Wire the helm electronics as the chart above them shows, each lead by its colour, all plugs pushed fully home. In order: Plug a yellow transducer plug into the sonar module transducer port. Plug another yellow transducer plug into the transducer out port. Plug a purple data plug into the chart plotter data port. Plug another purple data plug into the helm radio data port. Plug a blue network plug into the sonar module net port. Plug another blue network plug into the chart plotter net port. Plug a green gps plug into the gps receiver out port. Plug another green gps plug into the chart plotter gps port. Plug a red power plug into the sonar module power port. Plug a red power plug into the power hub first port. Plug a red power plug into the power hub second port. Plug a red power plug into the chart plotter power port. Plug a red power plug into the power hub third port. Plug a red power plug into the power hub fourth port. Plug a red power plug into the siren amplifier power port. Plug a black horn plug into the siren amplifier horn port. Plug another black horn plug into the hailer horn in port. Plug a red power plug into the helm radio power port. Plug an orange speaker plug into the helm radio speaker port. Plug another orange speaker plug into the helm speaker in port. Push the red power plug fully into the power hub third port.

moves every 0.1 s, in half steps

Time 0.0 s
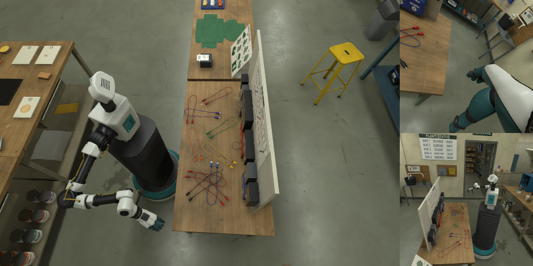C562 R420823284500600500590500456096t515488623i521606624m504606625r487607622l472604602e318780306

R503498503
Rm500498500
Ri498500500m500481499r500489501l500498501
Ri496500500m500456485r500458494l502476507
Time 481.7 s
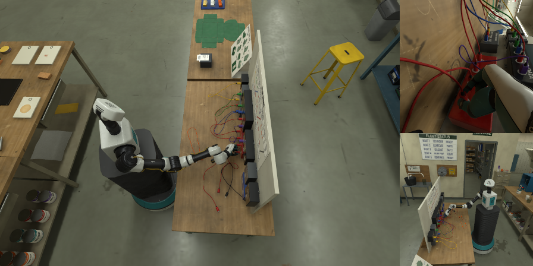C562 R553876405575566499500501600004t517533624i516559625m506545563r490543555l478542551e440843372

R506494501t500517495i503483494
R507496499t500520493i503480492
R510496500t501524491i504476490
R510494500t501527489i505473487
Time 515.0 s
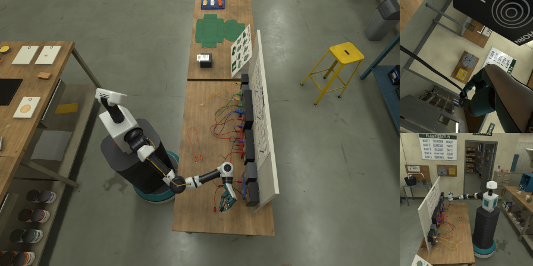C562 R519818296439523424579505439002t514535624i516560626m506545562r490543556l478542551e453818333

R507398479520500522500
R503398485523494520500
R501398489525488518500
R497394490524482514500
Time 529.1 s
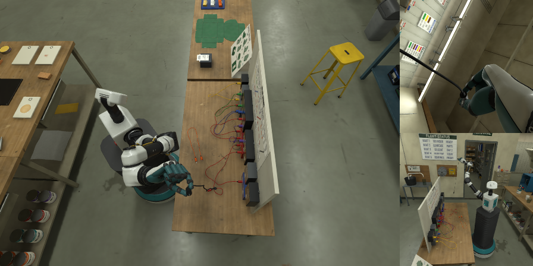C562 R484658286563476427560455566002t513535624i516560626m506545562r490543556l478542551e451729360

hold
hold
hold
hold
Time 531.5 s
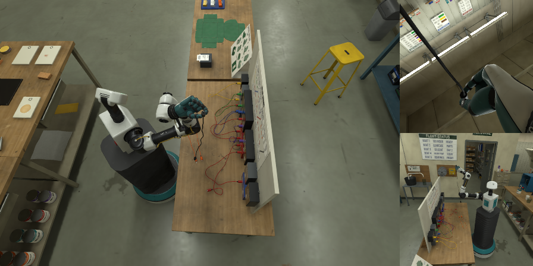C562 R496675364544444430578486560002t513535624i516560626m506545562r490543556l478542551e475772409

R512532608479504496500
R508524586483504495500t508535483i508464480
R502514557488502497500
R500506528
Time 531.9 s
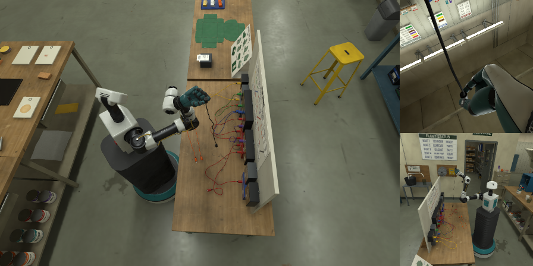C562 R498680381540435435580490560002t513535624i516560626m506545562r490543556l478542551e471783421

hold
hold
hold
hold
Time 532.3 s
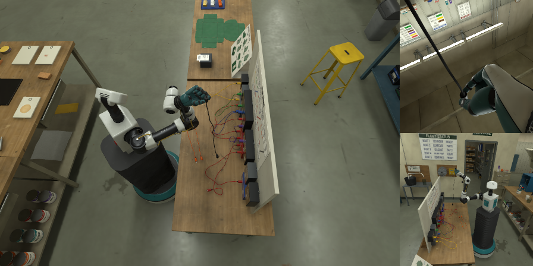C562 R499681383540434437580491560002t514535624i516560626m506545562r490543556l478542551e471784422

hold
hold
R492496499
R490496498
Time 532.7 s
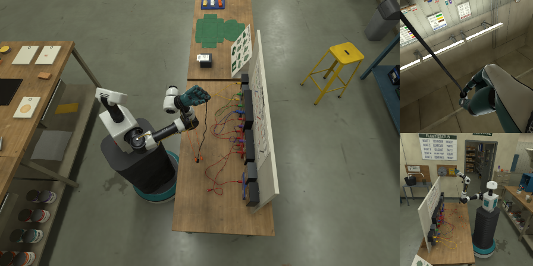C562 R499681384540434437580491560002t514535624i516560626m506545562r490543556l478542551e471784422

hold
hold
hold
R496496501
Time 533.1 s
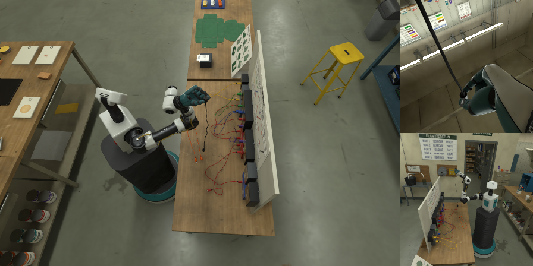C562 R498681383540434437580491560002t514535624i516560626m506545562r490543556l478542551e471784422

B497498499
B492493495
B485487491
B478481486
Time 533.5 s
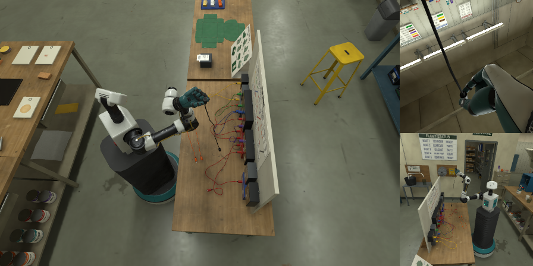C562 R497681381540434437580492559002t514535624i516560626m506545562r490543556l478542551e470784417

B472477483
B467473480
B464470478
B461468476
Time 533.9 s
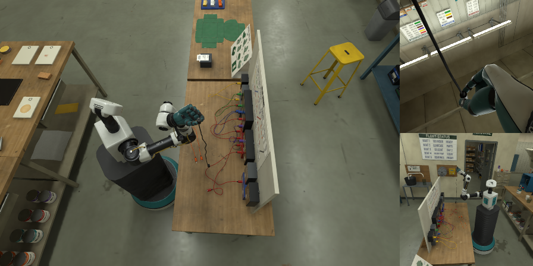C562 R490681354536434434584491554002t514535624i516560626m506545562r490543556l478542551e466783395

B461468476
B462469477
B466471479
B469474481
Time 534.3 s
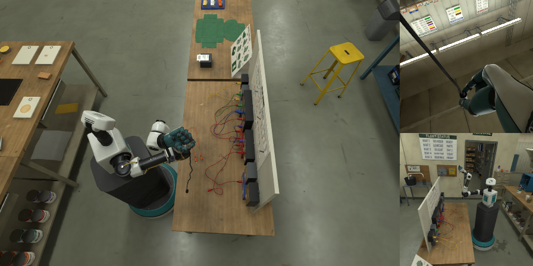C562 R480681327532434432587491549002t514535624i516560626m506545562r490543556l478542551e459784370

B474479484
B480484488
B487489492
hold
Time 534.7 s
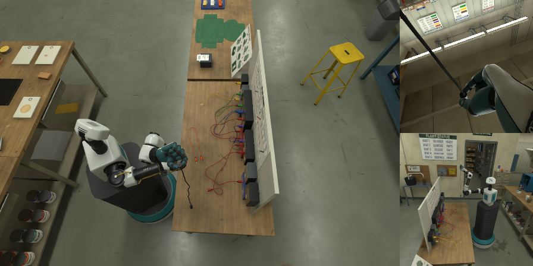C562 R474680313529434431588491546002t514535624i516560626m506545562r490543556l478542551e454783356

hold
hold
hold
hold
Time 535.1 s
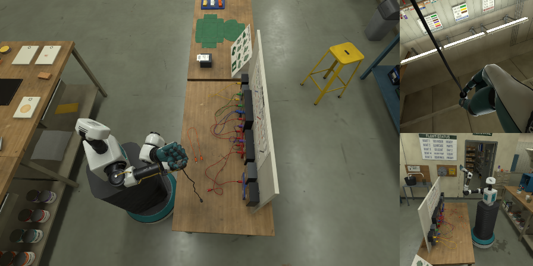C562 R475681313529434431589492546002t514535624i516560626m506545562r490543556l478542551e454784356

hold
hold
hold
Rt506536482
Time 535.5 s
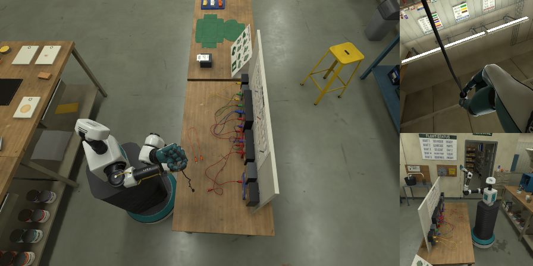C562 R474681312529434431589491546002t514535624i516560626m506545562r490543556l478542551e454784355

hold
hold
hold
hold
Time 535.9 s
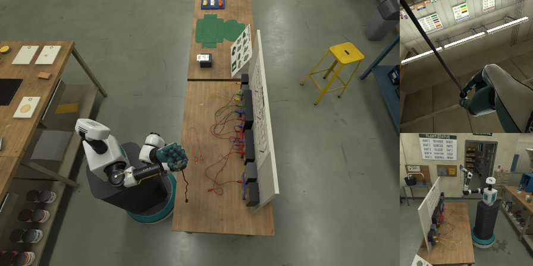C562 R475681312529434431589491546002t513535624i516560626m506545562r490543556l478542551e454784355

hold
hold
hold
hold
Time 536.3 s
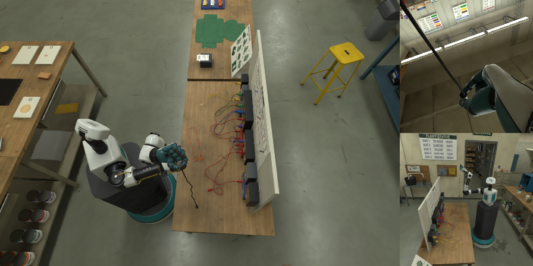C562 R474681312529434431589491546002t513535624i516560626m506545562r490543556l478542551e454784355

R497496505500498500500
R503502526500490503500
R512506550501482504500
R518512570502474509500
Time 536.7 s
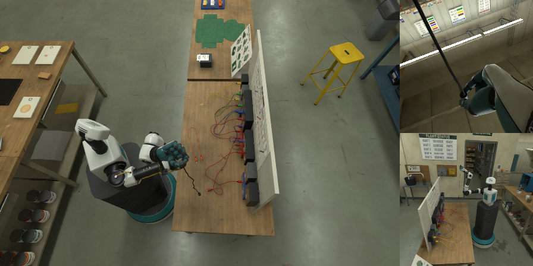C562 R476682316534435433586493551002t513535624i516560626m506545562r490543556l478542551e453784359

R521512581502470509500
R522514582502468512500
R524514581502468512500
R523514579502468512500
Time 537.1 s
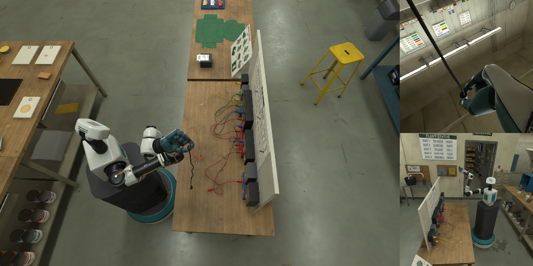C562 R482685333553439441574498568002t513535624i516560626m506545562r490543556l478542551e449784368

R522514582502468512500
R522514582502468512500
R522514582499468511500
R522514582499468511500
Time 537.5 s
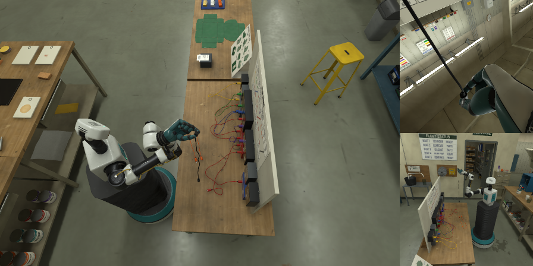C562 R487689347567444452559502581002t513535624i516560626m506545562r490543556l478542551e446785374

R521514581500470513500
R522514582501470514500
R522514582500470513500
R522514582500470513500
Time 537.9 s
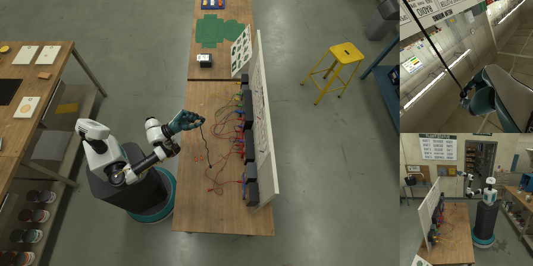C562 R493692364580451467541506591002t513535624i516560626m506545562r490543556l478542551e443786378

R522514582500470513500
R521514581500470513500
R521514581500470513500
R521514581501472514500
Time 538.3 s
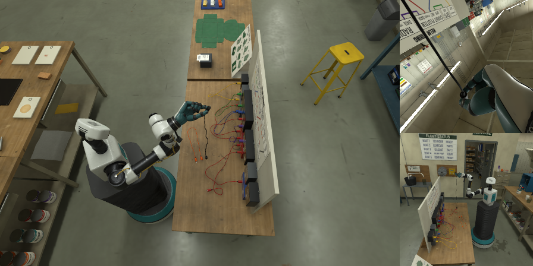C562 R500697383590459487518509598002t513535624i516560626m506545562r490543556l478542551e442786380

R519514582501472514500
R519514582500470513500
R521516581500470513500
R523516579501472514500
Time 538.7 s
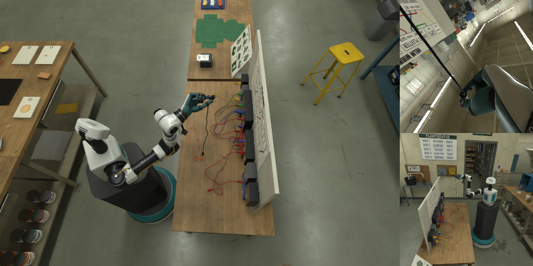C562 R505701400595469505498509600002t513535624i516560626m506545562r490543556l478542551e441785381

R521516581500472516500
R519516582500472516500
R519516582501472514500
R519516582503472516500
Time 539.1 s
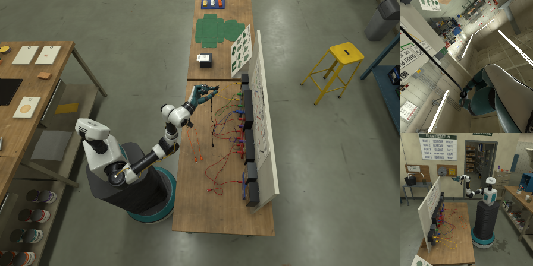C562 R509705415595478520481508598002t513535624i516560626m506545562r490543556l478542551e441783381

R520518579503472516500
R519520577503472516500
R516528572503474513500
R511552555502480509500
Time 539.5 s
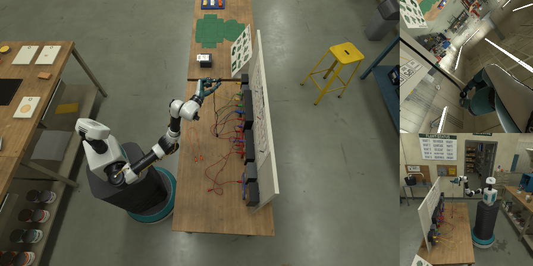C562 R515711433591489540460502592002t513535624i516560626m506545562r490543556l478542551e442779380

R505576535502488506500
R499590518
R496586508
R496564501
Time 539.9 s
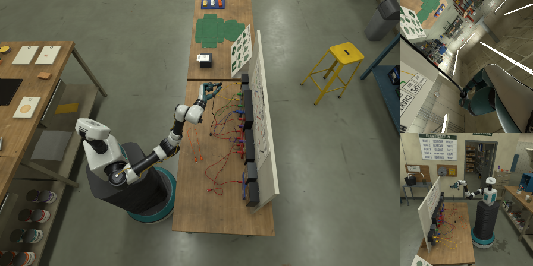C562 R516728438589491544456500590002t513535624i516560626m506545562r490543556l478542551e441793381

R497538500
R496518501
R496514501
R497510503
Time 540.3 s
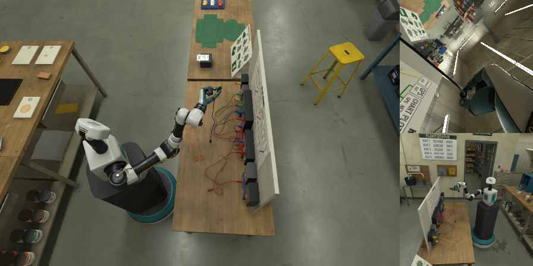C562 R515734437589491544456500590002t513535624i516560626m506545562r490543556l478542551e440799381

R497512503
R496510501
R496512501
R496512501
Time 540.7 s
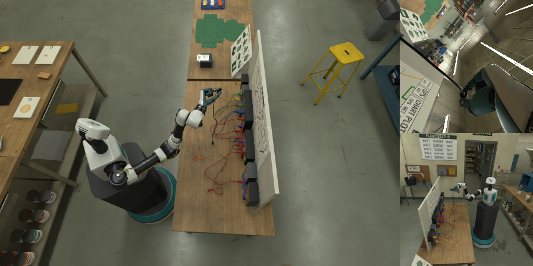C562 R516736437589491544456500590002t513535624i516560626m506545562r490543556l478542551e440801381

R497510503
R496506501
R496504501
hold
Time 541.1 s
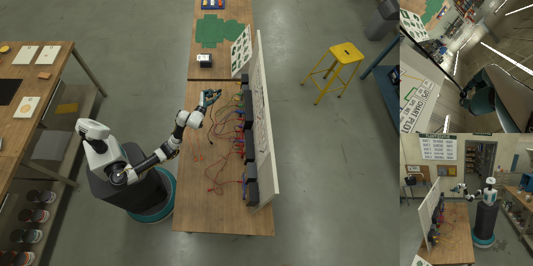C562 R516739438589491544456500590002t513535624i516560626m506545562r490543556l478542551e439803381

hold
hold
hold
hold
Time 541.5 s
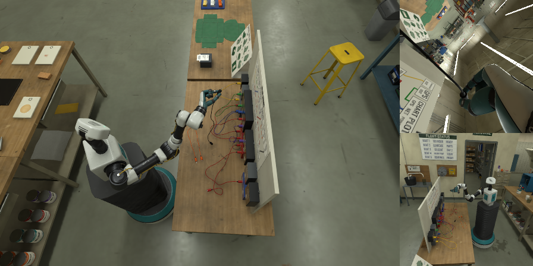C562 R516739438589491544456500590002t513535624i516560626m506545562r490543556l478542551e439803381

R497498500
hold
hold
hold
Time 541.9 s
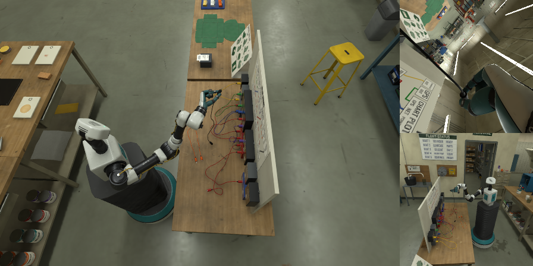C562 R516740437589491544456500590002t513535624i516560626m506545562r490543556l478542551e439804381

hold
hold
R481506467497498505500
R465518428492498512500
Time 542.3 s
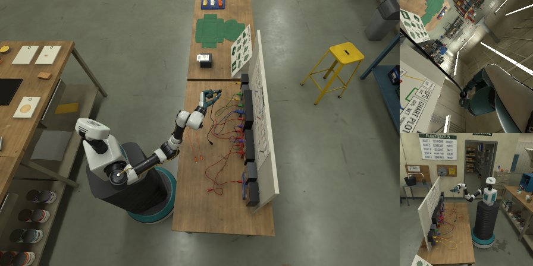C562 R515740436589493545455500589002t513535624i516560626m506545562r490543556l478542551e439804380

R452528395490500516500
R447532386487502518500
R446538382485504520500t508536482
R449540385485506520500
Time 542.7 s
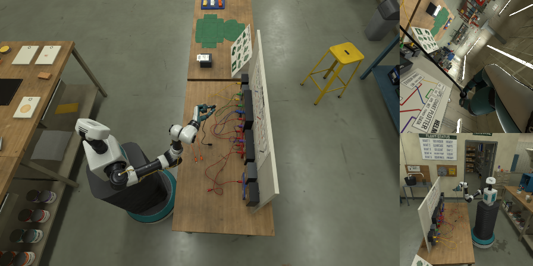C562 R505748414590506544456502590002t513535624i516560626m506545562r490543556l478542551e444813369

R451548388483508521500
R452554389481510521500
R458564393479512522500
R466572397478514523500
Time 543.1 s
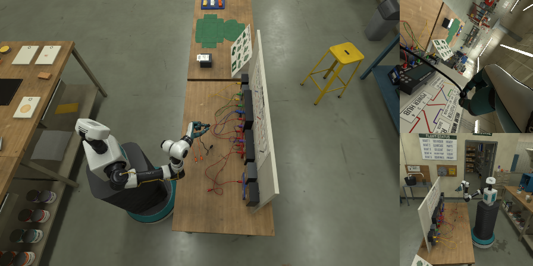C562 R497758394590521537461506592002t514535624i516560626m506545562r490543556l478542551e449820350

R472580402476516524500
R479586404473518524500
R487590410473520524500
R495594414474520526500
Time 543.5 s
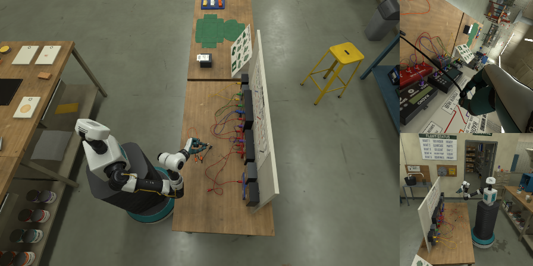C562 R493778371589542519471517594002t515535624i516560626m506545562r490543556l478542551e448825323

R503596418476520527500
R512596419476520527500
R520596423478518528500
R528598423482518525500
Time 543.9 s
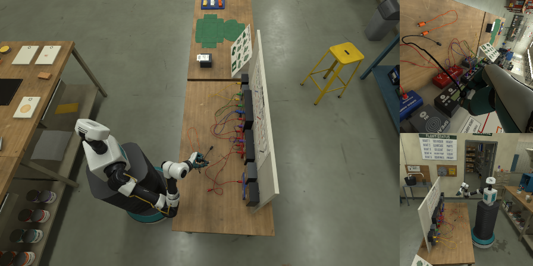C562 R494796356582557502479527594002t515535624i516560626m506545562r490543556l478542551e439826298

R538598429486516521500t505536482
R544600434491516520500
R552602440497514515500
R558602448503512510500
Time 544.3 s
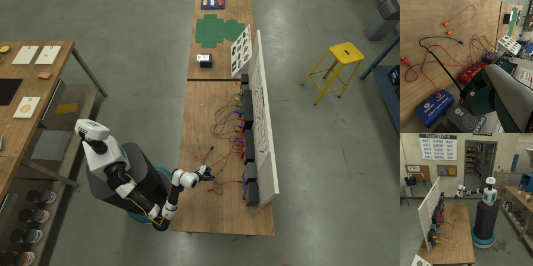C562 R503820339570570487486532594002t514535624i516560626m506545562r490543556l478542551e430824282

R565604456511510504500
R568606463517510499500
R570606475521510494500
R571606486525510490500
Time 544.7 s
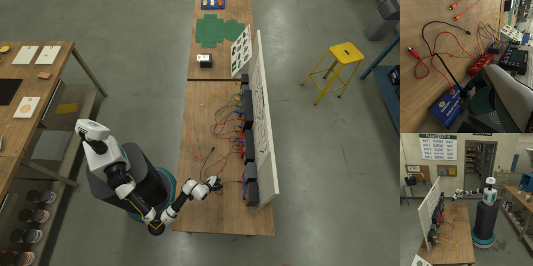C562 R515839331568572488491524597002t514535624i516560626m506545562r490543556l478542551e423828279

R571610499530510486500
R568606505529512485500
R553586509523510484500
R536558510516508487500
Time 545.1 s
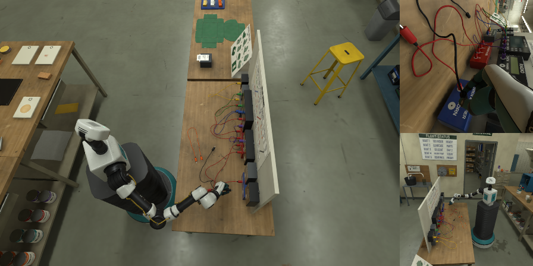C562 R531863331574567497501504600002t514535624i516560626m506545562r490543556l478542551e421840288

R516528507509504492500
hold
R498496504
hold
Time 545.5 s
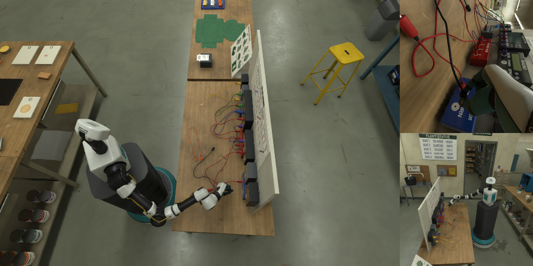C562 R533867331576565498502500600002t514535624i516560626m506545562r490543556l478542551e421842290

hold
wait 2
R498494501
hold
R498494501
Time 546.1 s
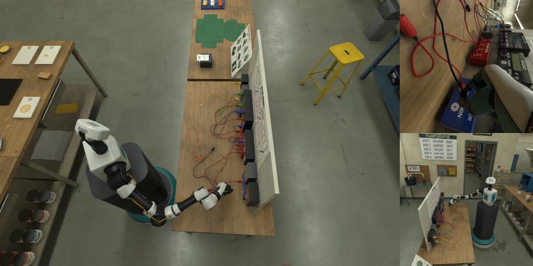C562 R533866332576565498502500600002t514535624i516560626m506545562r490543556l478542551e421842291

hold
hold
R514514502
R531530501
R544540501502502499500
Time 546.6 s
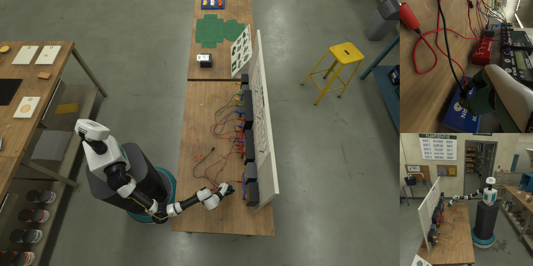C562 R536870332576565498502500600002t514535624i516560626m506545562r490543556l478542551e423843295

R546536499
R534526501
R520512499t504536482
R507502499
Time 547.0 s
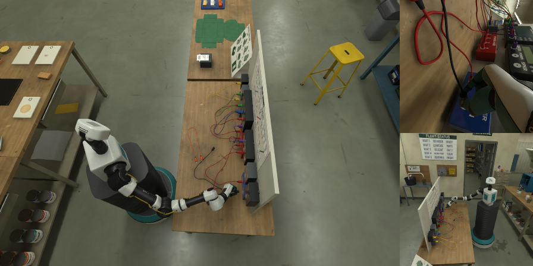C562 R544876331576565498503499600002t514535624i516560626m506545562r490543556l478542551e429842303

hold
hold
hold
hold
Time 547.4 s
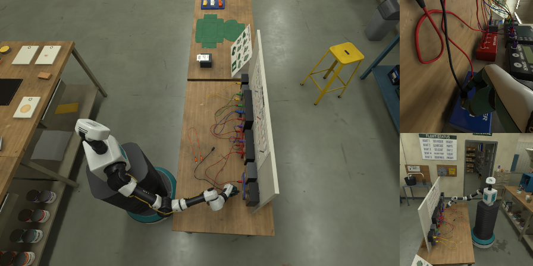C562 R545876331576565498503500600002t512535624i516560626m506545562r490543556l478542551e430842303

R500496503499504498500
R504498505499508498500
R507498505497512497500
R507496502t508535483
